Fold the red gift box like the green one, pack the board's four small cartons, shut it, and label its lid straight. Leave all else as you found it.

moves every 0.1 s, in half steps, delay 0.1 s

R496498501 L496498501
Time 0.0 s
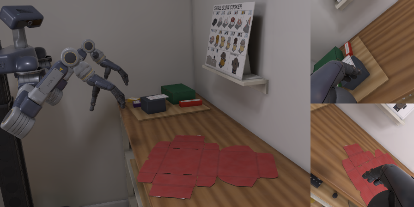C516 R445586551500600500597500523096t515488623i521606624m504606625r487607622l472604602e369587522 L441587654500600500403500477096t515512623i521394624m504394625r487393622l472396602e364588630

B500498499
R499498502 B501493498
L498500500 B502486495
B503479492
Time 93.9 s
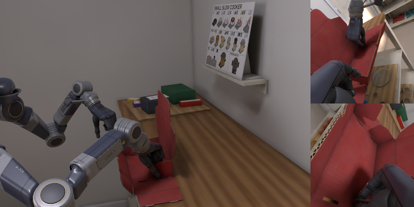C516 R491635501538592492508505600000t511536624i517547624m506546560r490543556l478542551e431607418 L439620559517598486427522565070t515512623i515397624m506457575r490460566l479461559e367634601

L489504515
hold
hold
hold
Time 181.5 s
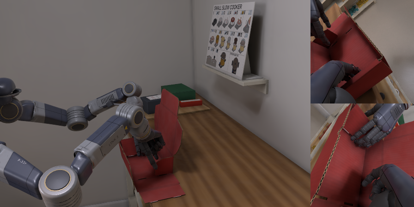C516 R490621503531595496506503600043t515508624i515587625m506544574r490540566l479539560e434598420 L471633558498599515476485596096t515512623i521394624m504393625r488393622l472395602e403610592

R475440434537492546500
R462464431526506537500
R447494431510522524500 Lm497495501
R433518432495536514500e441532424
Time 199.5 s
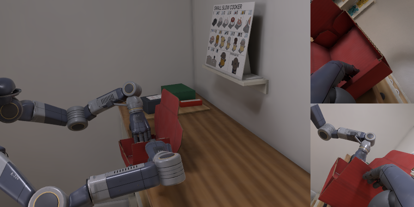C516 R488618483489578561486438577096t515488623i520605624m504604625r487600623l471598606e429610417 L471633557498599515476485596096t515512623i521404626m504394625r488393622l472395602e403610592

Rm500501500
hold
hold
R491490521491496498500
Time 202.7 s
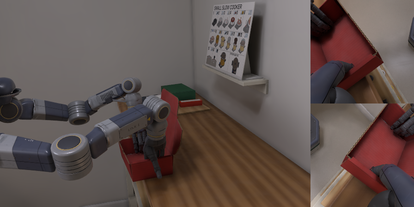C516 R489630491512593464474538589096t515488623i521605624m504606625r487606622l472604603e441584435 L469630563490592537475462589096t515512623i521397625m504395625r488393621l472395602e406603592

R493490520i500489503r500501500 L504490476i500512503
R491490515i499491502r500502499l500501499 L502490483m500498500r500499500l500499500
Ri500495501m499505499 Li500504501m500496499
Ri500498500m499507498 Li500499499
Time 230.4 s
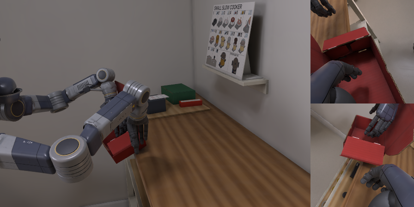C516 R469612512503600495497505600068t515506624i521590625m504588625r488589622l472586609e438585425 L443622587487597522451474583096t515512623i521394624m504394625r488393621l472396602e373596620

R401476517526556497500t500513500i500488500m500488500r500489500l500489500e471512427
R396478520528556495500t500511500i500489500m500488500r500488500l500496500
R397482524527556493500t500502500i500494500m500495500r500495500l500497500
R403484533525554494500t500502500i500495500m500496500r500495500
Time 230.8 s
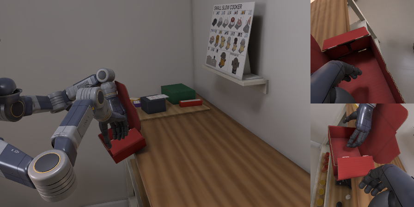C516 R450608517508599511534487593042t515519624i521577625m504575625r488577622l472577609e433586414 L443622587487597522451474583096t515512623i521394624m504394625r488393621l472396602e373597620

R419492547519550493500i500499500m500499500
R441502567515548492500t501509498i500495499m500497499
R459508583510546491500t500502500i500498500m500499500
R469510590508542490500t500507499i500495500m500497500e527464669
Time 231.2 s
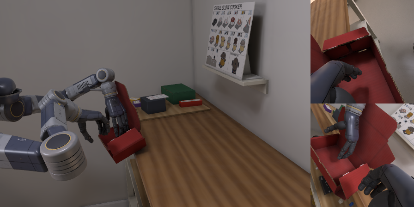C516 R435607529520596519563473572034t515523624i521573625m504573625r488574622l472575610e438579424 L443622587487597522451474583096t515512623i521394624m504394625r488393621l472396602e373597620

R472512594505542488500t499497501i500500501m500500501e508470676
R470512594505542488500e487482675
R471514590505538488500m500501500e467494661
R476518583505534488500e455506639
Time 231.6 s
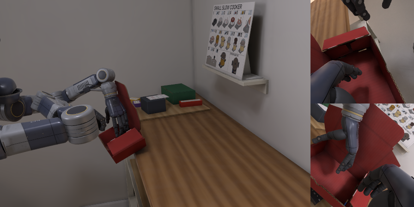C516 R430610550533593514580465548035t515522624i521572626m504572626r488574622l472575610e440572462 L443622587487597522451474583096t515512623i521394624m504394625r488393621l472396602e373597620

R486528566504526493500e461518599
R502542541501514496500e477524553
R514550521e491528521
R516554514e498530507
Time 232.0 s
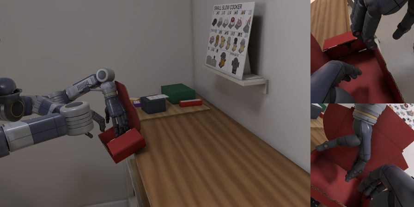C516 R429617562540591509585459534036t515521625i521572626m504572625r488574622l472575610e432575484 L443622587487597522451474583096t515512623i521394624m504394625r488393621l472396602e373597620

R513544511e500524502
R505520505
hold
hold
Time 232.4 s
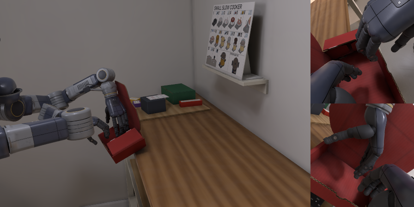C516 R432625564540591509585460534036t515521625i521572626m504572625r488574622l472575610e432580485 L443622587487597522451474583096t515512623i521394624m504394625r488393621l472396602e373596620

R500498498
hold
hold
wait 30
R508520500t500506500i500493499m500495500r500494500l500496500
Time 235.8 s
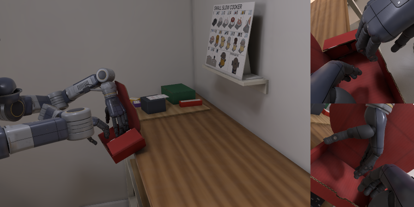C516 R432625564540591509585459534036t515521625i521572626m504572625r488574622l472575610e432580485 L443622587487597522451474583096t515512623i521394624m504394625r488393621l472396602e373596620

R517542502
R521552503t500506500i500493500m500495500r500494500l500496500
R521546503t500505500i500495500m500495500r500494500l500495500e501522496
R513528501t500505500i501495500m500495500r500494500l500495500e501506498
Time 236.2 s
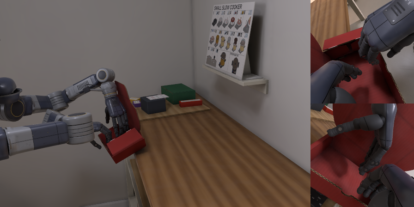C516 R435632565540591509585460534025t515527625i520565625m504567625r488568622l472571610e432584485 L443622587487597522451474583096t515512623i521394624m504394625r488393621l472396602e373596620

Rt500505500i501494500m500495500r500494500l500495500e501504498
Rt500505500i500495500m500495500r500494499l500494500
Rt500505500i500495500m500495500r500494499l500494500
Rt500505500i500494500m500495500r500494500l500494500
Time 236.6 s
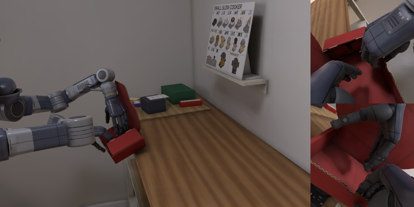C516 R437636566540591510585459534012t515533625i521558626m504561625r488560622l472565610e432586484 L443622587487597522451474583096t515512623i521394624m504394625r488393621l472396602e373596620

R500500498t500505500i500494500m500495500l500494500
Rt500505500i500495500m500495500r500495500l500494500
Rt500501500m500494500r500496500l500494500
Rt501507498i499495498m500499499r500494500l500493499
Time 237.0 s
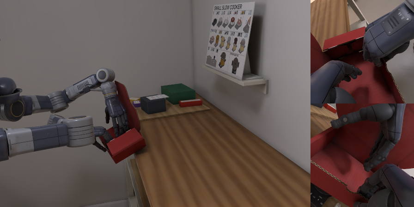C516 R437636566540591510585459534001t515537625i521553626m504554626r488553622l472556610e432586484 L443622587487597522451474583096t515512623i521394624m504394625r488393621l472396602e373596620

Rt502519492i499489495m500497497r500498499
Rt503530486i498485493m501495496r500496498
Rt504531484i498484492m501494497r501495498l501499500
Rt504530485i499482491r501496498l501499500
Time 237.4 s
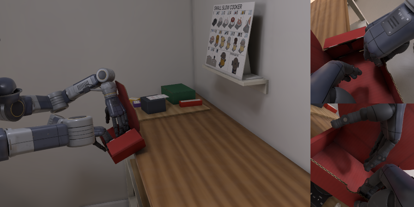C516 R437636566540591509585460534000t515540624i519552626m504552624r487551622l472551609e432586484 L443622587487597522451474583096t515512623i521394624m504394625r488393621l472396602e373596620

Rt504529486r501495498
Rt502529486
Ri496482492r500496498l500499500
hold
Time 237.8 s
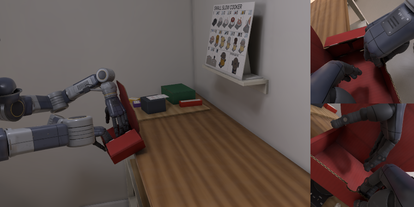C516 R437636566540591509585459534000t516540624i523552626m505552624r488550622l473550609e432586484 L443622587487597522451474583096t515512623i521394624m504394625r488393621l472396602e373596620

hold
Rr501496498l501499499
hold
hold
hold
hold
hold
hold
hold
hold
hold
hold
hold
Rt501529486i497481491l501500500
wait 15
Ri497480490m500496498r501495498
hold
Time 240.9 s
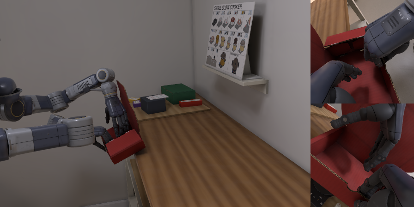C516 R437636566540591510585459534000t516540624i522552626m505552624r487550621l474550609e432586484 L443622587487597522451474583096t515512623i521394624m504394625r488393621l472396602e373596620

hold
hold
hold
Ri499481491r501494497l499500500
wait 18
R501488498501500510500 L494484510t500488502i500505501m500505500r500505500l500503502
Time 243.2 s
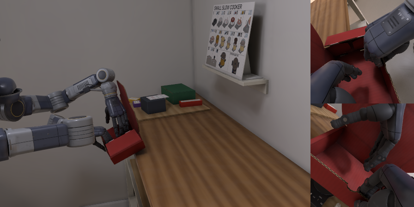C516 R437636566540591510585459534000t515540624i522552626m504552624r487550621l473550609e432586484 L443622587487597522451474583096t515512623i521394624m504394625r488393621l472396602e373596620

R504478499499500519500t500528486i497480490r502494497 L491470521t500481502i500512501m500512500r500512500l500509505
R506474500495500522500 L490464527i500512500m500512500r500512500
R506476500495500522500e506484490 L491464529500498500500t500488500i500508499m500512500r500512500l500509504
R510476499497500521500r501495497 L491464531500496500500t500488500i500509499m500512500r500512500l500510503e488468509
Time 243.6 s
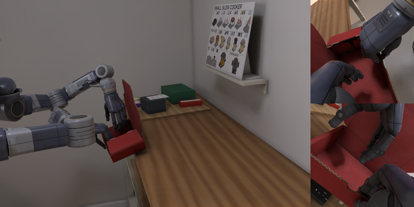C516 R438632566527596507589472535000t515539624i521552626m504552624r488550621l473550609e434583481 L442616592487597522451474583073t515495625i521408626m504406625r488405621l472404607e372593621

R512474499497500521500 L494466533500494500500t500488500i500512500m500512500r500512500l500510502e484458510
R514474498497500521500 L494466533500492500500t500494500i500513500m500512500r500512500l500513501e485464508
R518478497499500519500r500496498 L494468533500492500500t500497500i500505500m500505500r500505500l500506500e491474504
R532488490499502511500 L495476522t500498500i500505500m500505500r500505500l500505500
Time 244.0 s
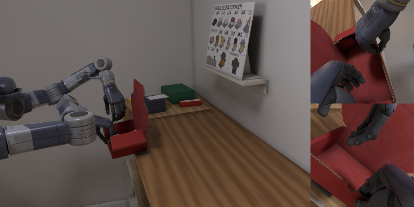C516 R440628566513599505592486535000t515540624i520552626m504552624r489550621l473550609e435581479 L440610599486597521447474581049t515484625i521420625m504419625r488418621l472416609e369586623

R549494481499504504500 L499486511i500502500m500501500r500504500l500503500
R556500475500504502500 L505494495t500489498i500507499m500504499
R556500469500504500500 L512498481500502500500t500498500i500502500m500501500
R545500460500504498500 L526498458495508497500t500491498i500505499m500504499
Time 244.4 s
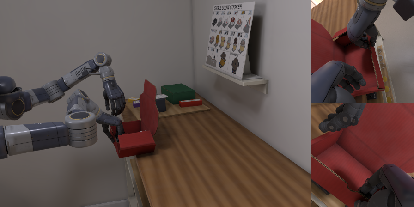C516 R449627563507600504594492534000t515540624i520552626m504552624r488550621l472550609e437581474 L441606602486597521446475580041t515480624i521425625m504423625r488424622l472422609e369584623

R536500447500504498500 L542498438493514496500t500505501i500498501m500501501
R525500438500504500500e514500443 L550500429493516496500e556498477
R520500431e512500435 L550500427491516496500e554496476
R517498428500504500500e510502435 L548498428491516496500
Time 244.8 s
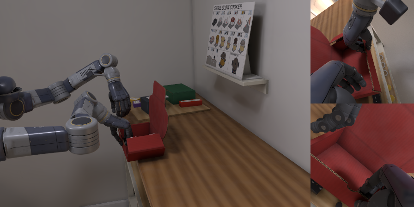C516 R458627553508600504595491531000t515540624i520552626m504552624r488550621l472550609e440582464 L449607590489598518453479586039t515479624i521425626m504425626r488424622l472422609e378584619

R517498428e507502432 L548496430491516496500
R515500428500502500500e504502433 L548498430490514494500
R517500430500502500500e500502436 L548500430492514494500
R517500430500504500500 L548500430493516496500
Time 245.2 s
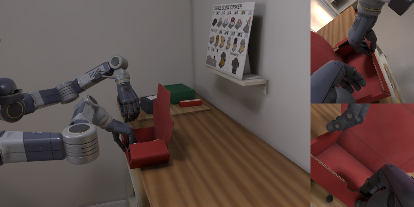C516 R462627537508600504595491529000t515540624i520552626m504552624r488550621l472550609e442582449 L461607575494599511462487592041t515481625i521425626m504425626r488424622l472422609e390584612

R517500430 L548500430491516496500
R517500430500502500500 L542504438491514496500
R516500432500504500500e488498435 L536510445493514496500
R510500450e489498457 L528516458491514496500
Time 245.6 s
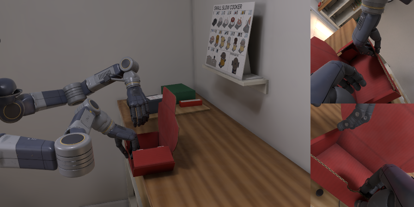C516 R466627522508600504596491527000t515540624i520552626m504552624r488550621l472550609e440584434 L471607560498600505473494596041t515481625i521425626m504425626r488424622l472422609e401584603

R505498472e494498475 L523520467491512496500
Re498502490 L512514482
hold
L498498499
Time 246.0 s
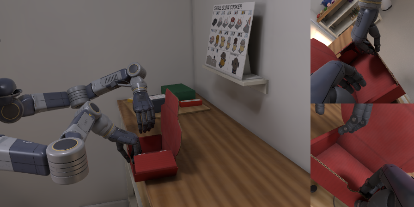C516 R468627515508600504596491526000t515540624i520552626m504552624r488550621l472550609e439583427 L477611553500600500481500598041t515481625i521425626m504425626r488424622l472422609e406586597

R498500500
hold
hold
Rt500515495i500490496m500498500r500498499 L498518500498500499500t500494500i500506500m500506500r500505500l500505500
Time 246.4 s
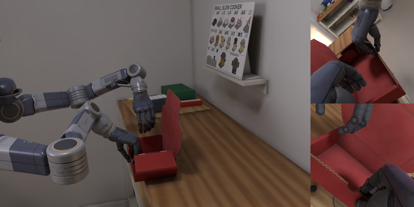C516 R468626515508600504596491526000t515540624i520552626m504552624r488550621l472550609e439583427 L477611553500600500481500598041t515481625i521425626m504425626r488424622l472422609e406586597

Rt501500500i500499500m500499500r500499500 L498536500496500499500
Rt500499500i500501500m500501500r500502500l500502500 L498542500494500500500t500494500i500506500m500506500r500505500l500505500
R498498499t500498500i500503500m500503500r500503500l500503500 L498542499494500500500t500495500i500507500m499506500r500505500l500505500
R498484499t500497500i500505500m500505500r500505500l500505500 L496542501496500499500t500495500i500507500m499506500r500505500l500505500e493524504
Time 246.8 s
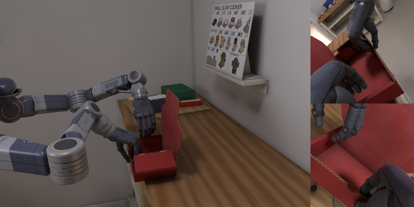C516 R468626515508600504596491526002t515537624i521554626m504553624r488552621l473552609e439583427 L477620553500600496481504598027t515474625i521432626m504433626r488431622l472429609e405593598

R498466499t500493499i500510499m500509500r500507500l500512500 L496538501495502497500t500495500i500507500m500506500r500505500l500505500e495520503
R498446500t500485500i499519500m500512500r500518500l499517501 L496528499t500495499i500507499m500507499r500505500l500505500
R499432496500498498500t500479500i500519500m500521501r500521500l500519501 L498516499498500499500t500495499i500507499m500507499r500505500l500505500
R497436474504488491500t500475500i500524500m500523501r500524501l498526500 L498506499t499496500i500506500m500506500r500505500l500505500
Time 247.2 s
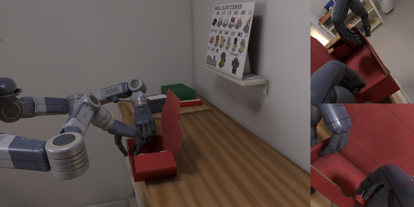C516 R468616515509600504596491527032t515523624i520572626m504568625r488569621l472569610e439578427 L477626553502600493482507598012t516468624i521441625m504441625r488437622l472435609e403597599

R495448448508476482500t500473500i500525499m500525501r500524501l500526497e469496417 Li500505500m500505500r500505500l500505500
R497460424513464472500t500474499i500525499m500527500r500524501l500521495e441522375 Lt500497500i500505500m500505500r500505500l500505500
R502468413516456467500t500482498i500516499m500522499r500520499l502512495e410550352 Lt501495499i500503499m500502499r500509500l500509500
R514482416522452465500t500491498m500513499l500510495e390582367 Lt502482493i500508496m501504497
